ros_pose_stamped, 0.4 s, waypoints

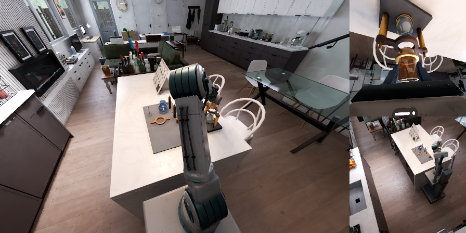R 569 -375 220, 34 -59 -73, 87 50 0, 50. Base. Head -19 42. Camera 3 123 713, 70 -24 -67, -32 -95 0
pose: {position: {x: 0.5688, y: -0.3745, z: 0.2205}, orientation: {x: 0.467, y: 0.806, z: -0.181, w: 0.316}}
gripper: {position: 0.0498}
base: {forward: 0.0000, left: 0.0000, turn_left: 0.000}
head: {pan: -0.329, tilt: 0.740}

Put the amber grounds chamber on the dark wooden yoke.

pose: {position: {x: 0.5699, y: -0.3762, z: 0.2004}, orientation: {x: 0.467, y: 0.804, z: -0.187, w: 0.317}}
gripper: {position: 0.0399}
